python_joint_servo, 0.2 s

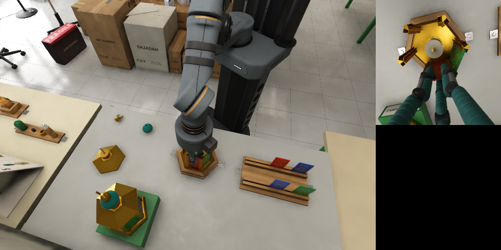R joints -6 -28 37 99 -13 51 -40, 535 241 102, -1 1 -100, -87 49 1, 18. Torso joints 777. Base. Camera 737 443 718, -37 -42 -83, -73 69 -2
arm.servo_j([-0.113, -0.490, 0.653, 1.720, -0.224, 0.896, -0.705])
arm.gripper.move(0.018)
torso.move(0.777)
base.move(0.000, 0.000, 0.000)

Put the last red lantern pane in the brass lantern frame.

arm.servo_j([-0.114, -0.489, 0.646, 1.719, -0.227, 0.906, -0.708])
